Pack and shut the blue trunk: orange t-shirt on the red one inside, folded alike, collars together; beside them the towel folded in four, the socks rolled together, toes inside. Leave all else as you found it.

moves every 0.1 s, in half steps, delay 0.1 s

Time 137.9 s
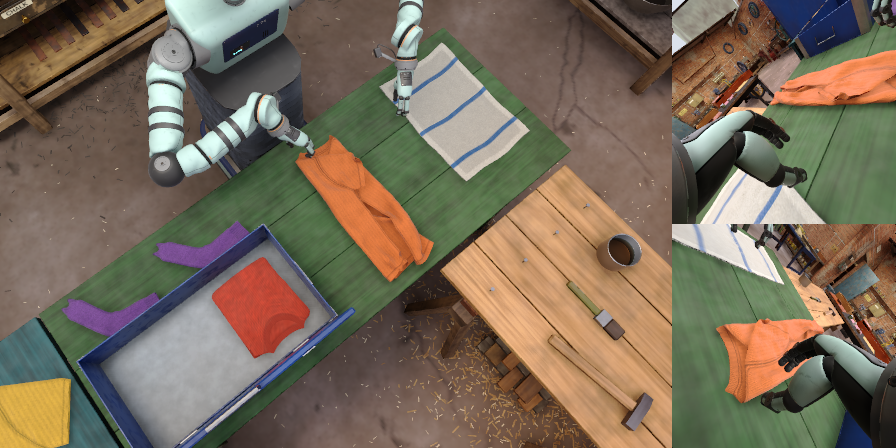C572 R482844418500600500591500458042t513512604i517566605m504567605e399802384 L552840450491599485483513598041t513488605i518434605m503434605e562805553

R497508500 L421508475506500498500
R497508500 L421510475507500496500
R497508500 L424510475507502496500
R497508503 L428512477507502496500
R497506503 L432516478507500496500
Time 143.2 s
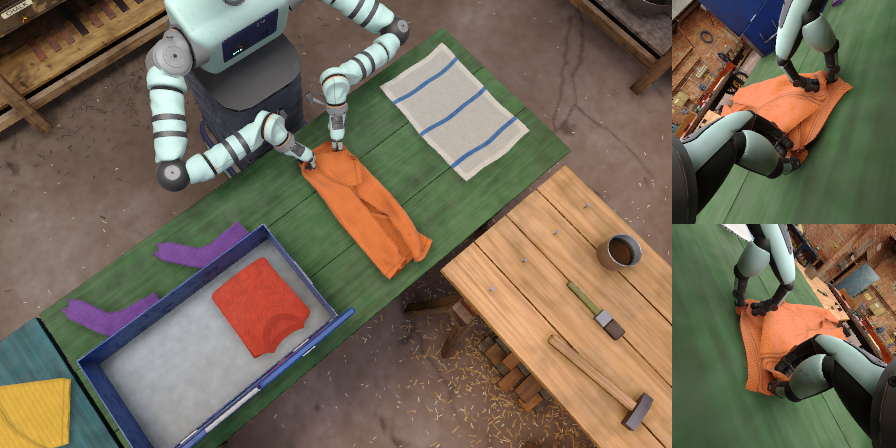C572 R484865416501600500591499458012t513529605i518554605m504552605e399817387 L508865433500600499484501599011t513471604i518446605m503449605e554831511

Rt499505500i500501500 Lt500495500i500499500
Rt500505500m500501500 Lt500495500m500499500
Rt500505500m500501500 Lt500495500
Rt500506500i500502501 Lt500494500
Rt500506499 Lt500494499i500499500
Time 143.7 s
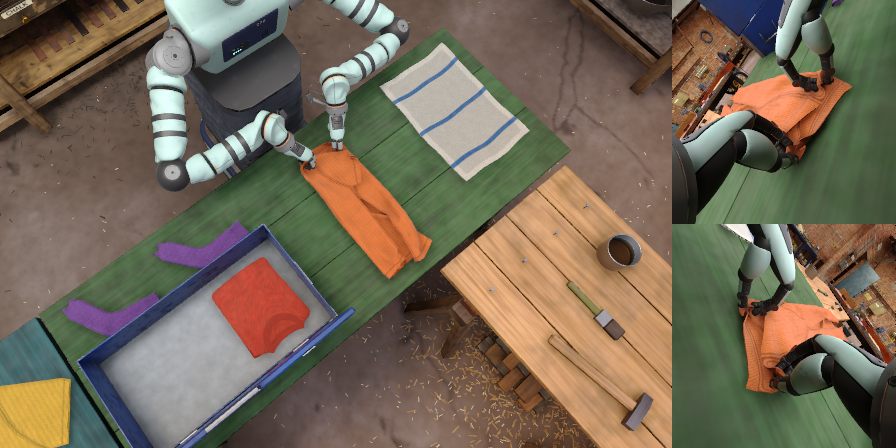C572 R484865416501600500591499458006t513534605i518554605m504551605e399817387 L508865433500600499484501599006t513466605i518446605m503449605e554831511

Rt500506499 Lt500493499
Rt500509496i500496499m500497499 Lt500491497i500504499m500503499
Rt501516493i500491497m500494498 Lt501484493i500509498m501506498
Rt502521489i499487495m500492497 Lt502479489i499513496m501508497
Rt502520490
hold
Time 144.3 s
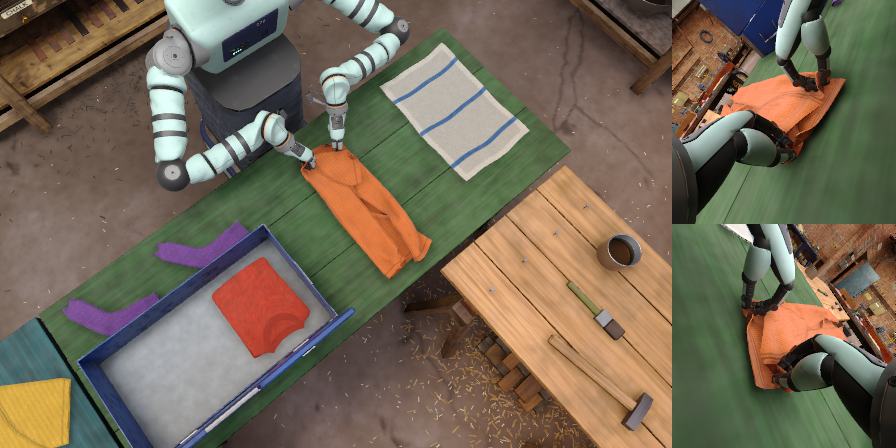C572 R484865416501600500591499458000t513539604i517553604m504551605e399817387 L508865433500600499484501599000t514460604i518446605m504450605e554831511

Ri500488496
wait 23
R495494504 L500494506
R494484505 L498486507
R494478508 L496478508
R494472508 L493472511
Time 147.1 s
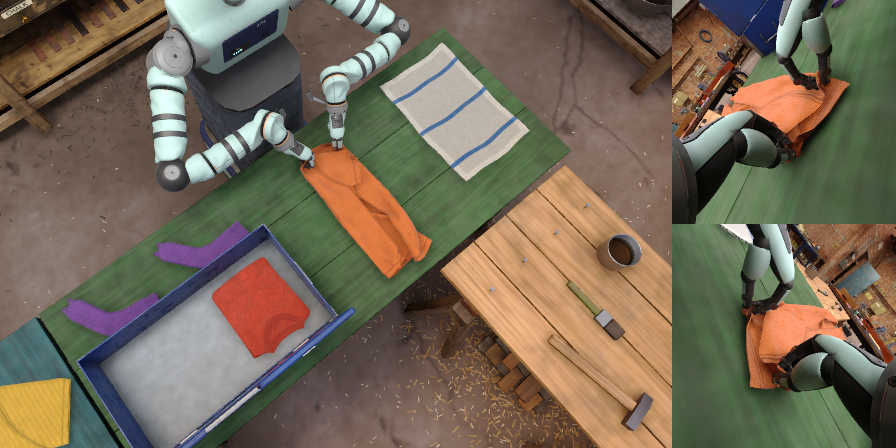C572 R483863417500600500591500458000t513539604i517553604m503551605e399817386 L508863434500600499484501599000t513460603i517447605m504451605e555830511

R492470509 L493470511
R491468508 L495468509
R494466508 L495466509
R494466508 L495466509
R494466508 L496466508
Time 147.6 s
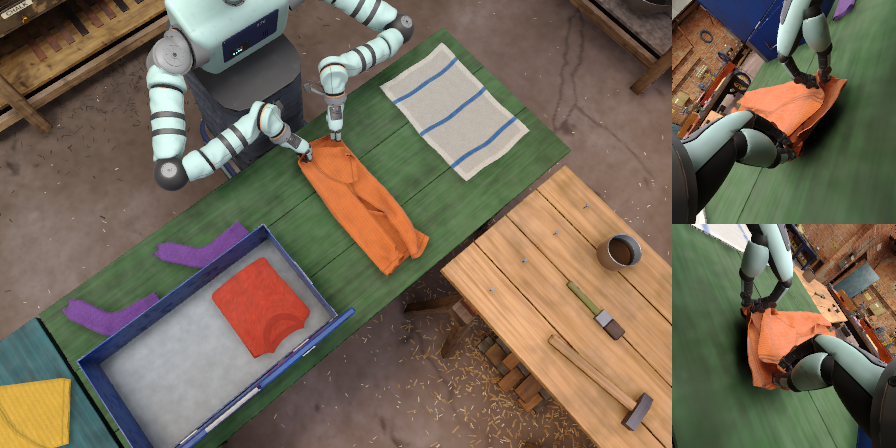C572 R482855418500600500591500457000t513539604i517553604m503551605e399812385 L506855436500600499484501599000t513460603i517447605m504451605e556826510

R492466506 L494464508
R492464506 L494464508
R494464508 L496466508
R495466507 L496466508
R495468507 L495466507
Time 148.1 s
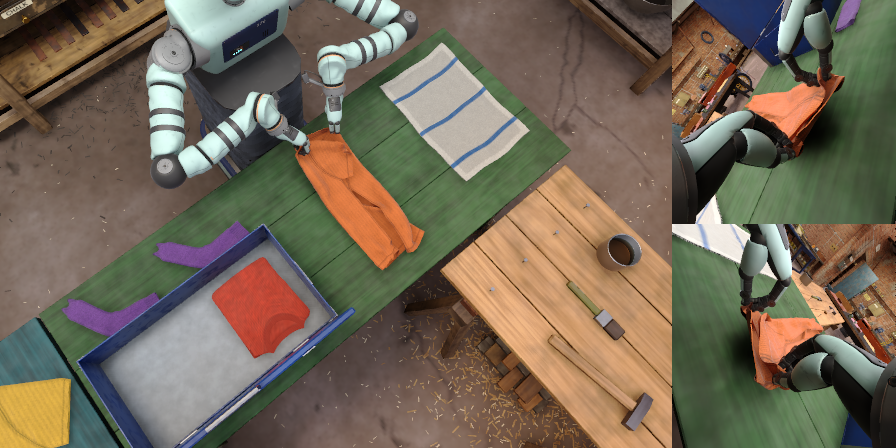C572 R480846420500600500591500458000t513539604i517553604m503551605e400805384 L506846438500600499484501599000t513460603i517447605m504452604e558819508

R495470507 L497470505
R495472504 L497472505
R497474503 L497474505
R497478503 L498478504
R498486504 L497486503i500513496
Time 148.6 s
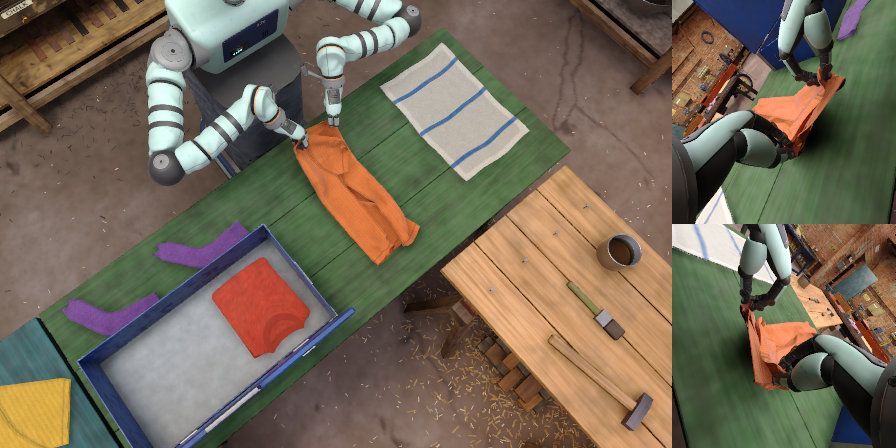C572 R479839421500600500591500458000t513539604i517553604m503551605e400799383 L505839439500600500484500599000t513459603i517446605m504455603e560812506

hold
hold
R498498501
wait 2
R498482501 L500482503
R498468501 L501468502
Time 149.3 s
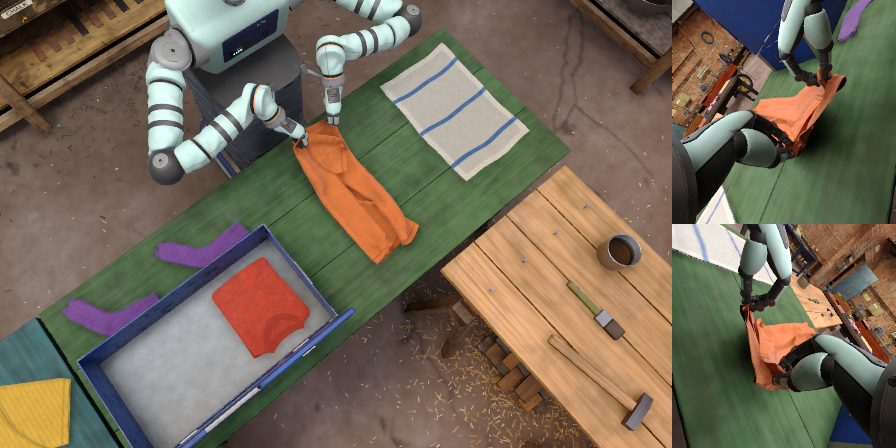C572 R479837421500600500591500458000t513539604i517553604m503551605e400797383 L505838439500600500484500599000t513458603i518446605m504455603e560811505

R500462500 L501462502
R500462500 L501462502e500480494
R502466499 L502466499
R503472497 L503470497
R505480496501500502500 L505480496501500502500
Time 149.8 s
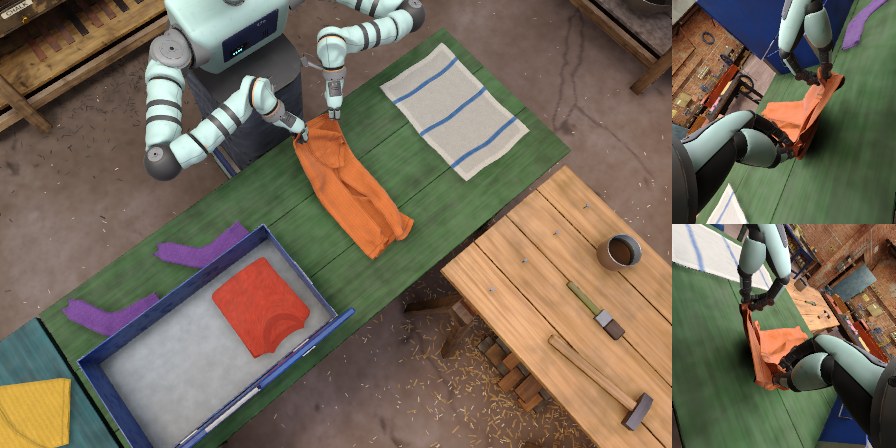C572 R480828420500600500590500457000t513539604i517553604m503551605e400790383 L506828439500600500484500599000t513458603i518446605m504455603e561804504

R506488492503500503500 L506490492504500502500
R513498484504500505500 L511498483505500503500
R518504475505500503500 L518502475507500505500
R523508468507500505500 L524506469507500505500
R524510469507500505500 L526510468507500505500
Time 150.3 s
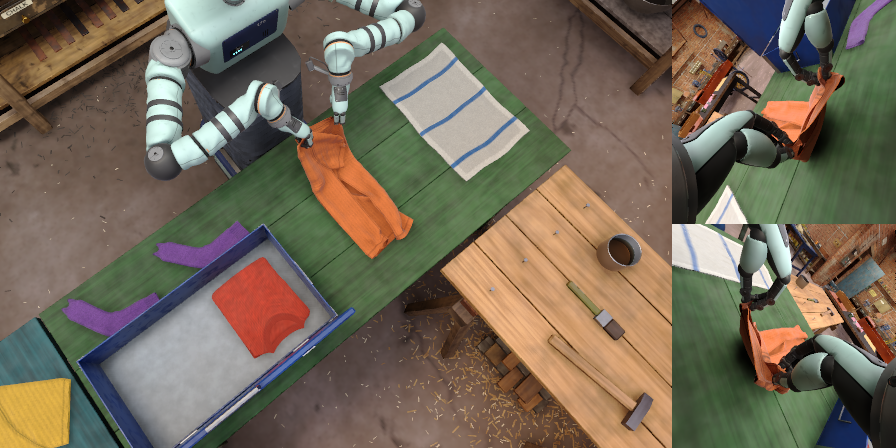C572 R483828415497600504590505458000t513539604i517553604m503551605e401790383 L509828434497600505484495599000t513458603i518446605m504455603e560803503

R521510472507500505500 L522512471507500505500
R518512475507500505500 L519512476507500505500
R516514479507500505500 L516512479505500506500
R515514480507500505500 L515514480505500506500e492524491
R514514483507500505500 L514516483505500503500
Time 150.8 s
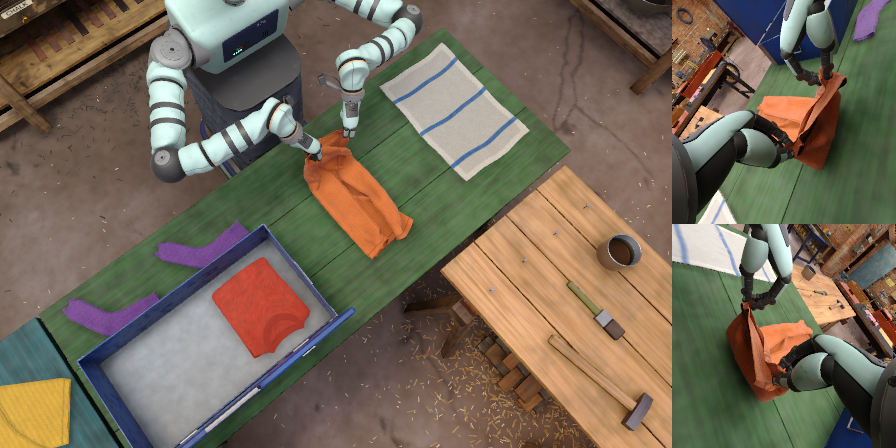C572 R489832408491599512590513458000t513539604i517553604m503551605e403794383 L515832426491599511485487598000t513458603i518446605m504455603e559807501

R513516484505500503500 L513516484505500503500
R510516487505500503500 L510514487505500503500
R508514488 L508512491504500502500
R503506495501500502500 L505506496501500502500
L500500500
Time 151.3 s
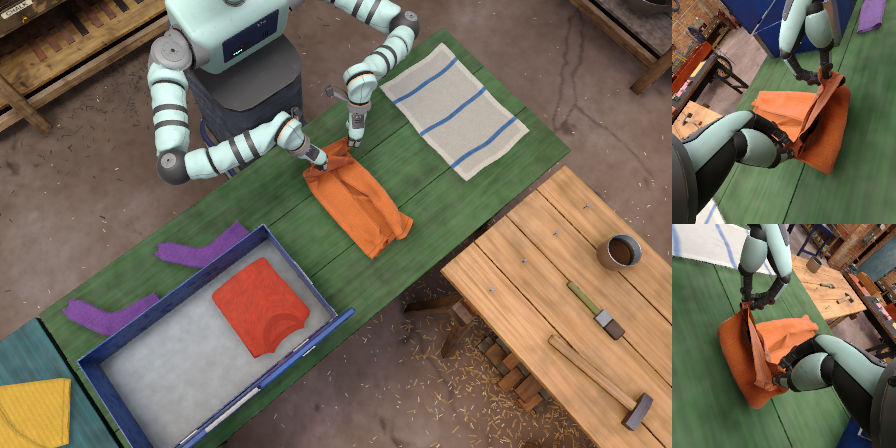C572 R492837404488598516590518459000t513539604i517553604m503551605e406798384 L518837422488598517485482597000t513458603i518446605m504455603e557810499

R500496503
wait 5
R500496503
hold
hold
hold
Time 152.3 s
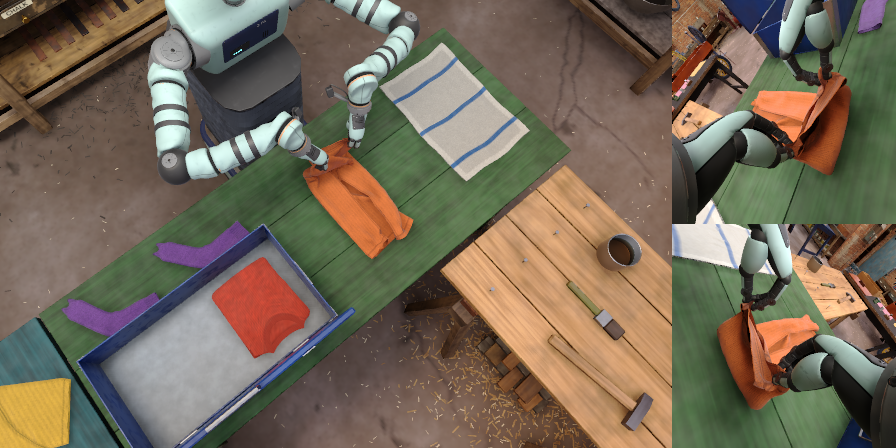C572 R492836404487598517590519459000t513539604i517553604m503551605e406798384 L518837422487598516485482597000t513458603i518446605m504455603e557811499

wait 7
B501500500
B509500500
B522500500
R503502495 B535500500
B544500500
B548500499
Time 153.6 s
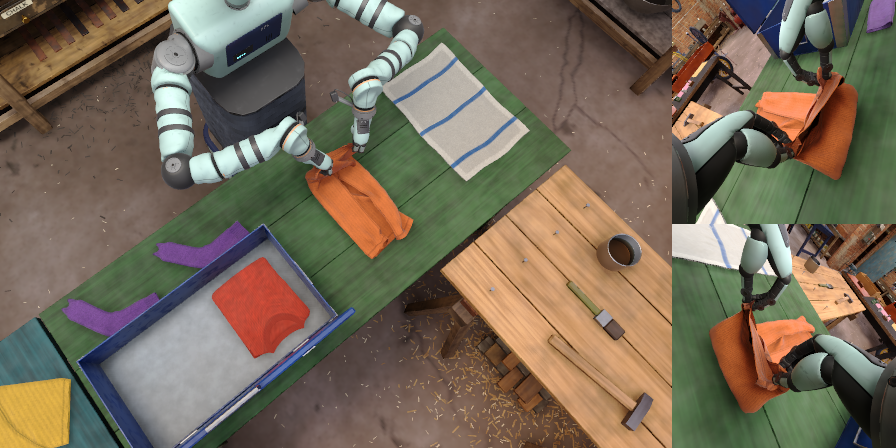C572 R497836397488598516590518459000t513539604i517553604m503551605e412798377 L523836416488598516485482597000t513458603i518446605m504455603e562811492

B546500499
B539500500
B528500500
B515500500
hold
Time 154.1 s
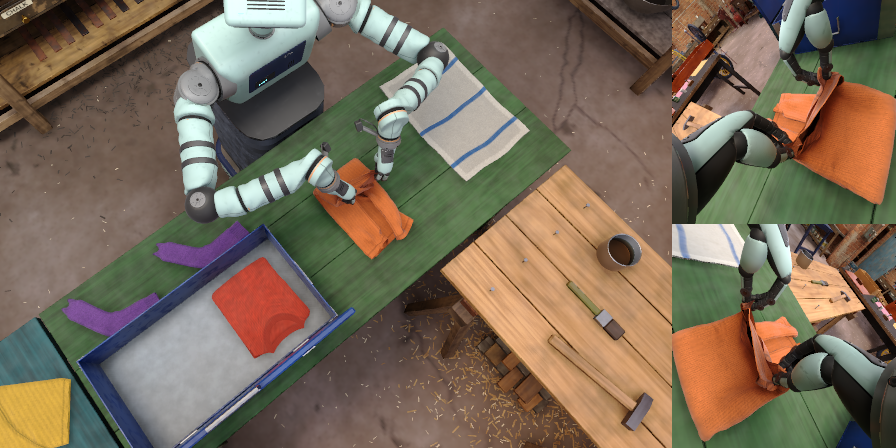C572 R512837378487598517589519459000t513539604i517553604m503551605e424797359 L538837397487598517486482597000t513458603i518446605m504455603e576811474

hold
hold
hold
hold
hold
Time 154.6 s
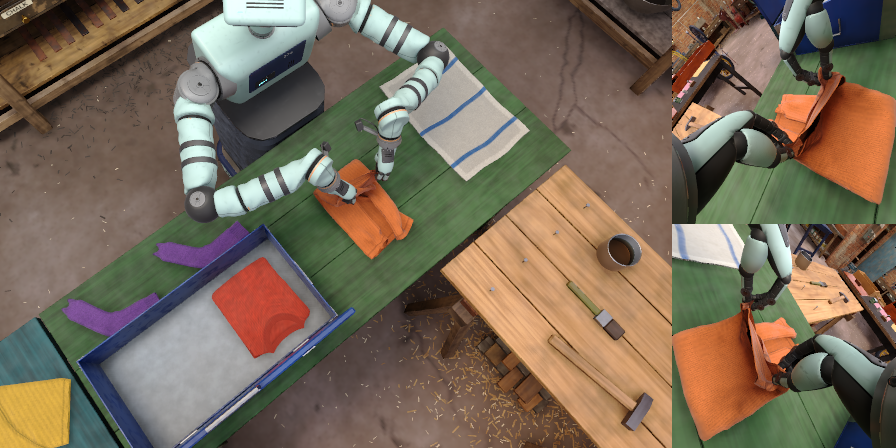C572 R511836378487598516590518459000t513539604i517553604m503551605e425798358 L537836397488598516485482597000t513458603i518446605m504455603e577811473

hold
hold
hold
hold
hold
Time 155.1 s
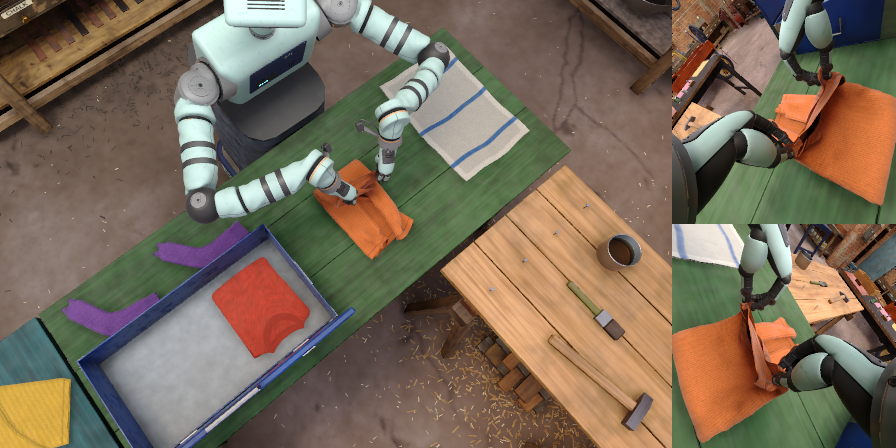C572 R512836378487598517589518459000t513539604i517553604m503551605e425798358 L538836397488598516485482597000t513458603i518446605m504455603e577811473

hold
R505498493501500502500 L505498493501500502500
R511500485504500502500 L511500485505500503500
R516504482505500503500 L516502482505500503500
R517506480507500505500 L519504479505500503500
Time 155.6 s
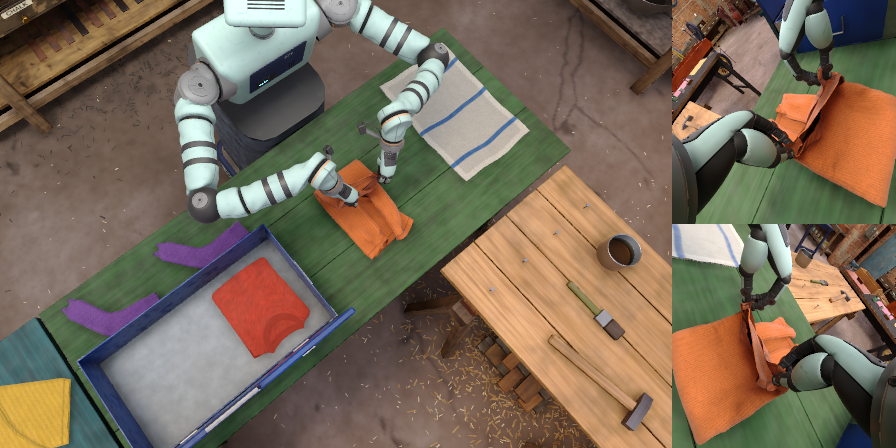C572 R513837376486597518589520460000t513539604i517553604m503551605e426798358 L539837395486597518486480597000t513458603i518446605m504455603e576811472

R519506479507500505500 L519506479507500505500
R519506476507500505500 L518508477507500505500
R519508476507500505500 L521508475507500505500
R521510475507500505500 L522510474507500505500
R521512475507500505500 L521512472507500505500
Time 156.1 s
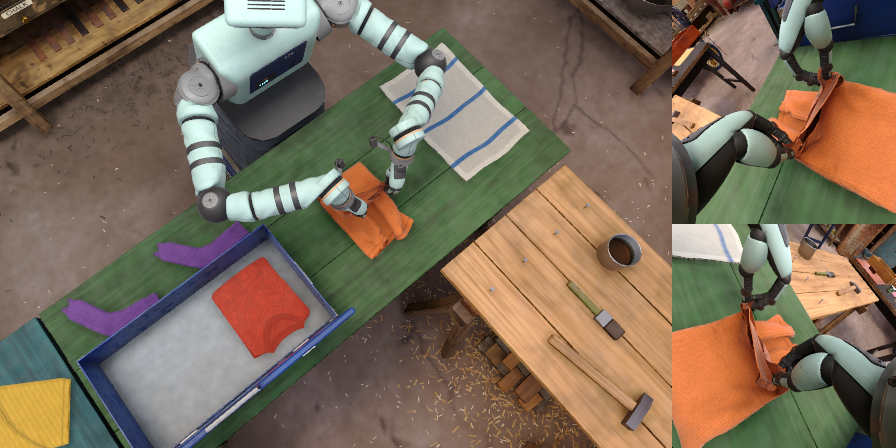C572 R519840369481595525588528462000t513539604i517553604m503551605e432800359 L545840388481595525487472595000t513458603i518446605m504455603e574811467

R521514475508500506500 L519514473508500506500
R519516473508500506500 L521514475508498506500
R521516472508500506500 L522514474508498506500
R521518472508500506500 L519518473508500506500
R518520475507500505500 L518520475507500505500
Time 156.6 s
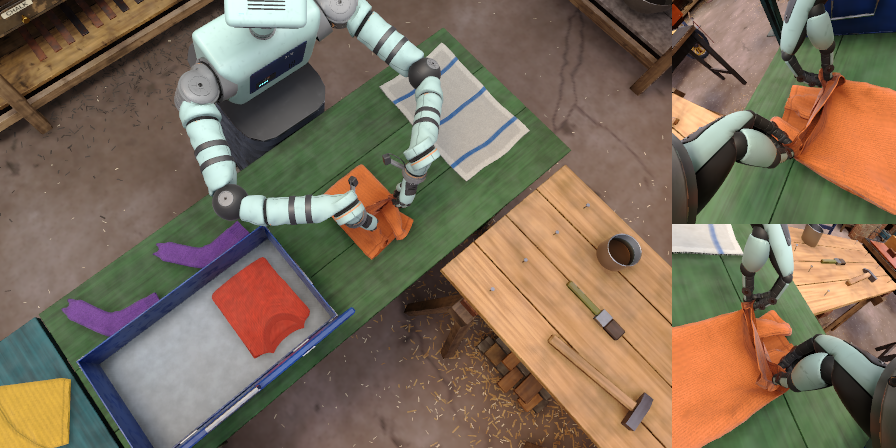C572 R525844362475591533586536465000t513539604i517553604m503551605e442802362 L551844380475591533489464592000t513458603i518446605m504455603e569811459

R518520477507500505500 L519522476507500505500
R516522479507500505500 L516522479507500505500
R513522481505500506500 L514522483507500505500
R511522485504500505500 L511522485505500503500
R509522489503502503500 L508520488504500502500
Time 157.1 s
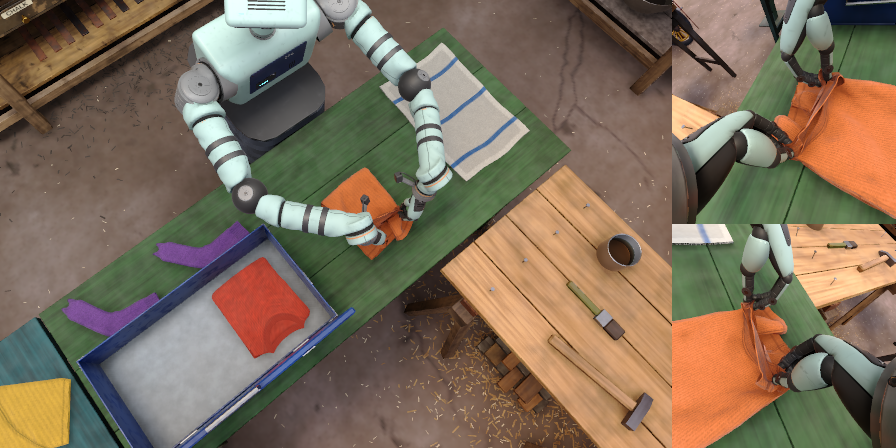C572 R530851355470586540584544468000t513539604i517553604m503551605e453804368 L556851373470586540492456589000t513458603i518446605m504455603e561810450

R507520489501502502500 L508520491
R505518491501500502500 L506520492500500500500
R503516495 L503516495500500500500
R502508499 L501508502
hold
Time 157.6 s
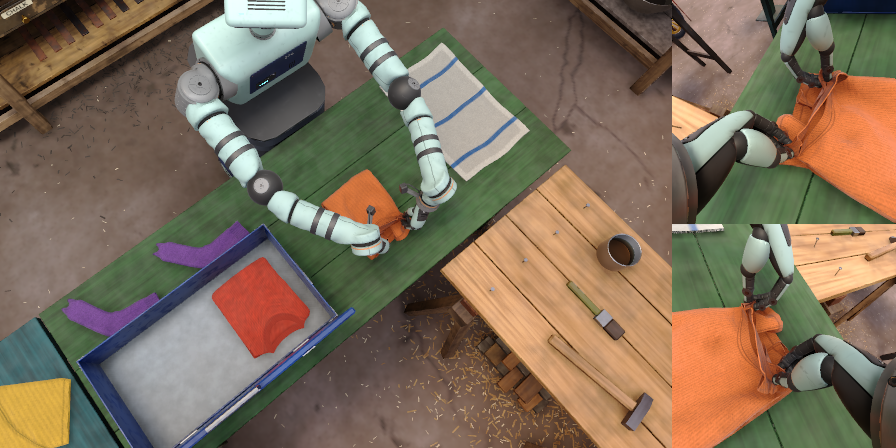C572 R532858351468585543583547469000t513539604i517552604m503551605e461806373 L558857370468585542492453588000t513458603i518446605m504455603e553809444

L498496504
hold
hold
hold
hold
R494496505 L496496508
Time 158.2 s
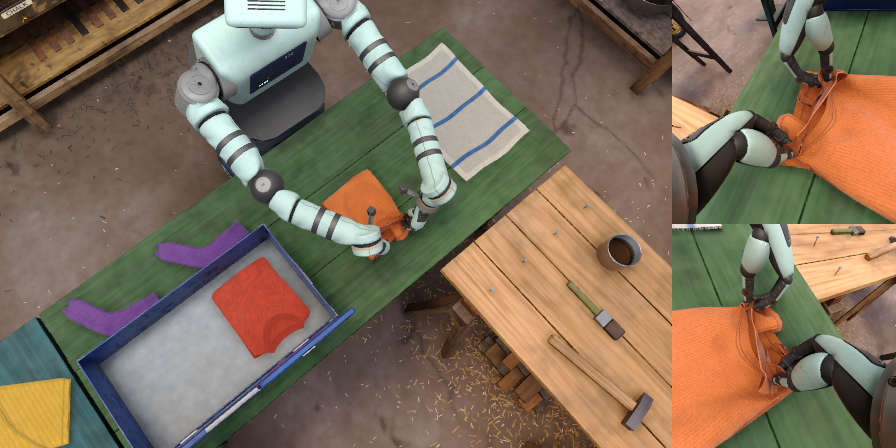C572 R533858351468585542583547469000t513539604i517553604m503551605e462806374 L558858369468585542492454588000t513458603i518446605m504455603e553809443

R492496506 L495494509
hold
hold
L497496505501500502500
hold
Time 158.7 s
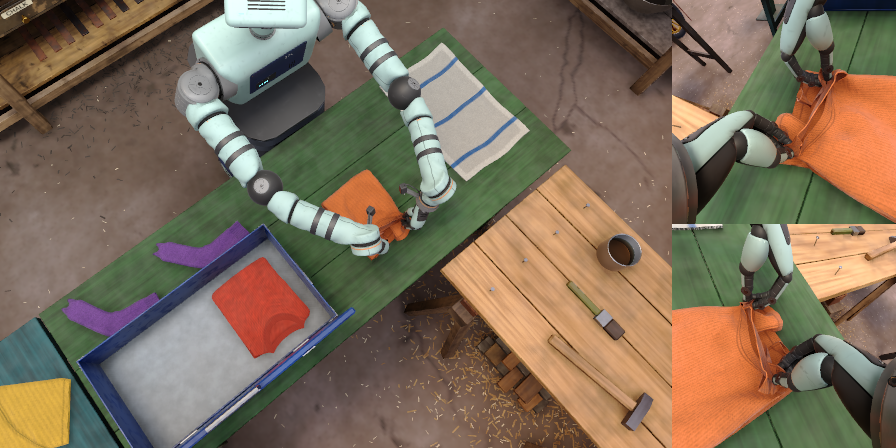C572 R532858352468585542583547468000t513539604i517552604m503551605e461806373 L558858370468585542492454588000t513458603i518446605m504455603e554809444

R497496503499500498500t502517491i500490497m500493497 L498496504499500498500t502486493i499512496m500501500
R498496501495500497500t501505497i500495499m500498499 L501496502493500495500t501498498i499507498m500496501
R500496500492500494500t500490500i500501501m500503500 L503496500491500492500t500513501i499500500m499490502
R502496499491500492500t500484501i500504501m500506500 L502496499491500492500t500519502i500497500m499489502
R500496497491500492500t499482501i500505501m500506500 L502496499489500493500t500520502
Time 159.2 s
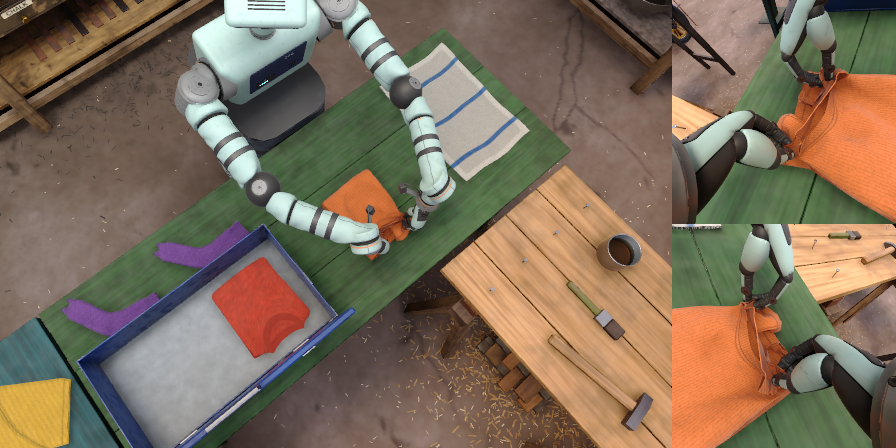C572 R533858351470587539584543467002t513537604i518552605m503551605e459807372 L559858369471587539491457590000t513461603i518447605m504452604e556810446

R502496496491500492500t499488500 L502496499489500493500t500513501
R503496495488500492500t500495500 L505496496489500493500t500505500
R505496491487500490500 L506496492487500490500
R507496486485500489500t500501500 L509496489485500489500t500499500
R507496486485500489500 L511496488485500489500
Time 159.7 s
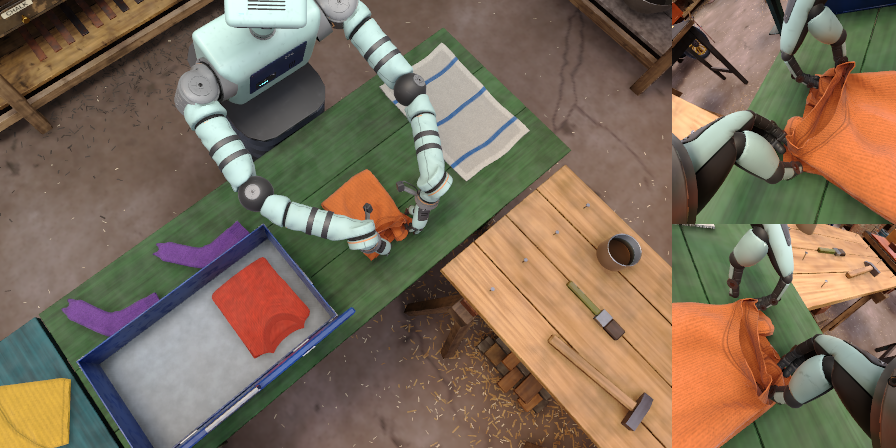C572 R535858348477593530587533463023t513521604i518557605m503557605e455807369 L561858367478593530488467594022t513479604i518443605m503444605e559813449

R507498486485500489500 L511496488485500489500
R508496488485500489500 L511496488485500489500
R508496488485500489500 L509498489485500489500
R507496486485500489500 L509498489485500489500
R507496486485500489500 L512496490485500489500
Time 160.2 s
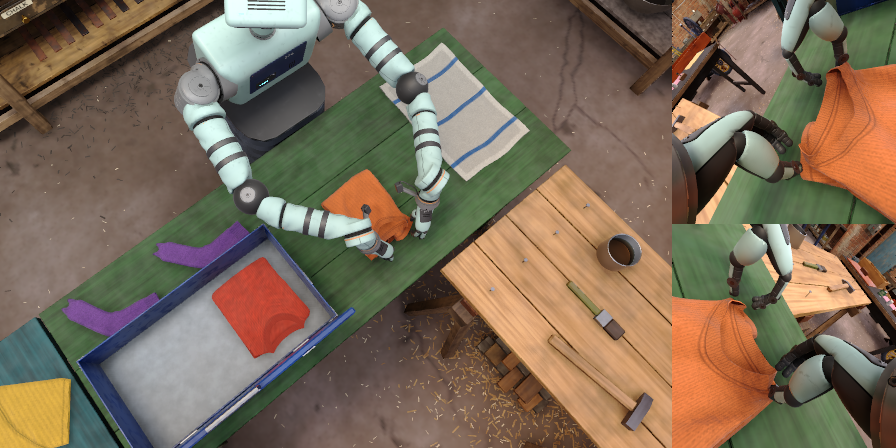C572 R538858343487598516590518459022t513522604i518557605m503557605e452809368 L564858362488598516485482597022t513478604i518443605m503444605e561814452

R508496485485500489500 L512496490485500489500
R508494488485500489500 L509492489487500490500
R505486493488500489500 L505486493488500492500
R503478495489500491500 L503480495488500492500
R505476496489500491500 L505476496488500492500
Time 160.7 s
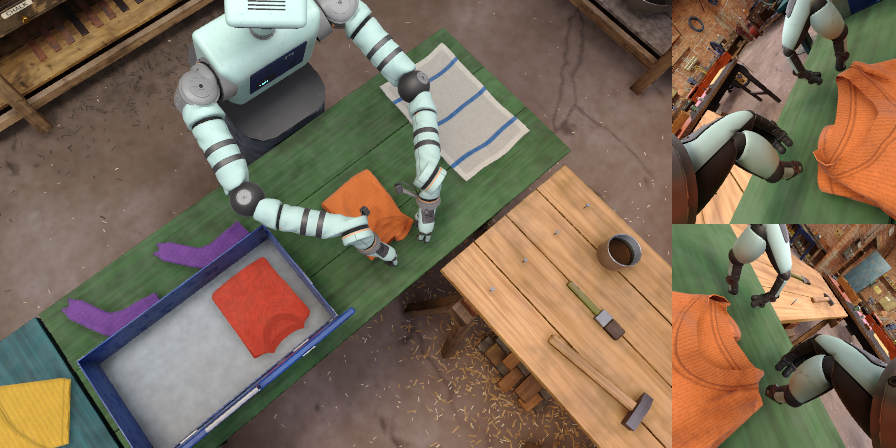C572 R541857339498600503591504458022t513522604i518557605m503557605e449810366 L568857358497600504485496599022t513478604i518443605m503444605e562816454

R502474499492500494500 L502472499492500494500
R495470507 L494470505
R493464514501500502500 L489466512500500500500
R490462516 L487462513501500502500
R490462516501500502500e498478494 L487462513503500503500
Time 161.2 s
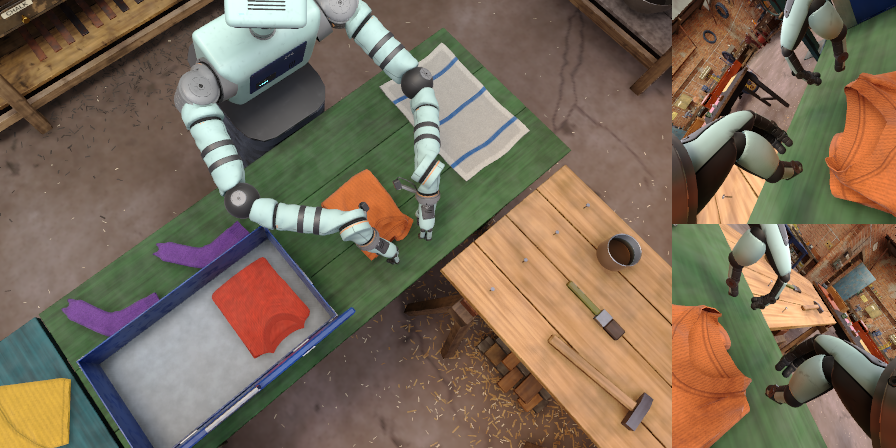C572 R541850339501600498591498458022t513522604i518557605m503557605e446807365 L568850358502600498484502599022t513478604i518443605m503444605e565814456

R492464515503500503500 L487464513
R492470512 L491470511501500502500
L495482507
hold
hold
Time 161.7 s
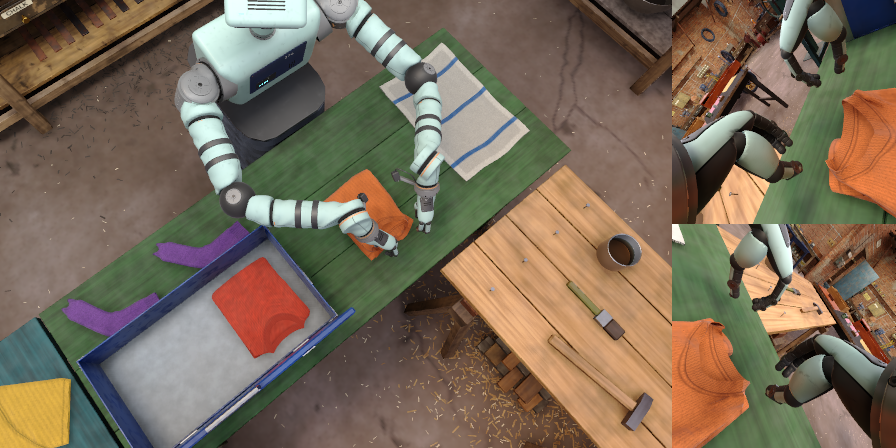C572 R539843342500600500591500458022t513522604i518557605m503557605e445802363 L565843361500600499484501599022t513478604i518443605m503444605e567811457

hold
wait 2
R498496501 L497496500
R500496500
hold
hold
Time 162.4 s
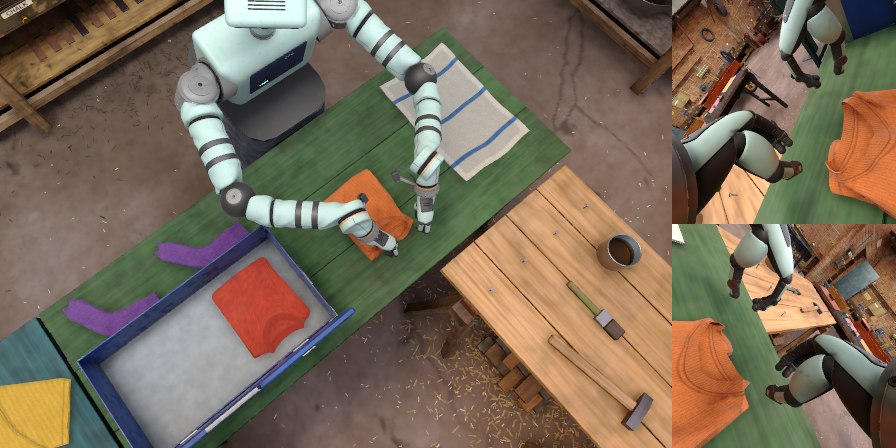C572 R539843342500600500591500458022t513522604i518557605m503557605e445802363 L565843360500600500484501599022t513478604i518443605m503444605e566811457

hold
R496502508503502500500t500495500i500505500m500505500 L494502505503498500500t500505500i500495500m500495500
R495508512t500489500i500511500m500510500 L488508510t500511500i500489500m500489500
R493512514501502502500t500484500i500516500m500515500 L483510511501498502500t500516500i500485500m500484500
R492514515503504503500t500487500m500512500 L483512511503496503500t500513500i500487500
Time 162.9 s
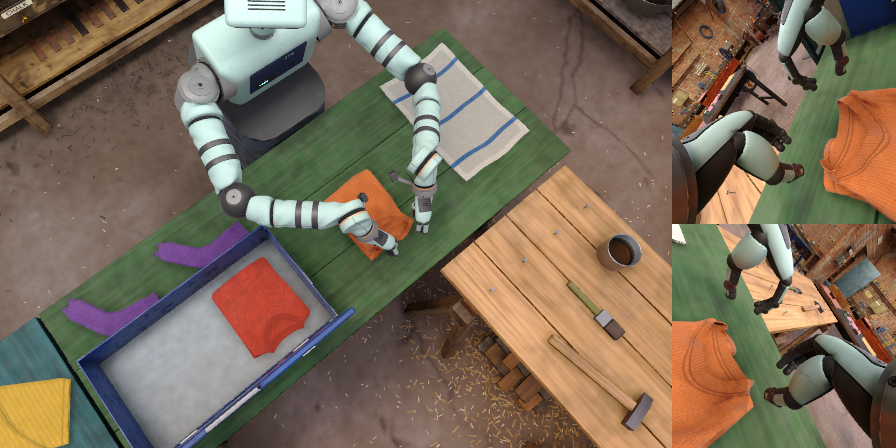C572 R539845343499600501590501457035t513516604i518563606m503563605e445803363 L564844361500600501483499599035t513484605i518436605m503437605e567812457

R493516516503504503500m500508500 L482516510504496502500
R494518515503504503500t500496500 L482518510504496502500
R493520514504504502500 L483518511503496503500
R495522512504504502500 L485520510503496503500
R495522509503504503500 L491522508504496502500
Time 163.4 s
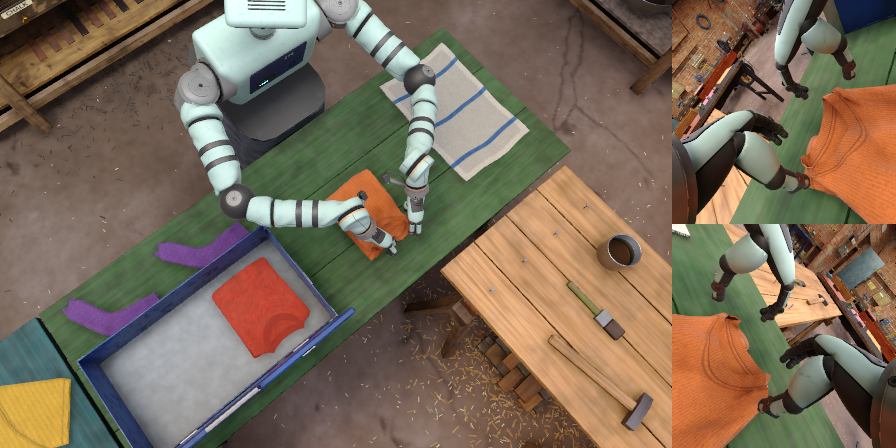C572 R537851347497600504588505454056t512505604i518573606m503574605e444805363 L559850364497600504480496598055t512495605i518426605m503427605e566815458

R495522507 L492524506504496502500
R495524504501502502500 L494524505
R497524503 L498524504
R498522504 L498522504
R498520504 L497522503
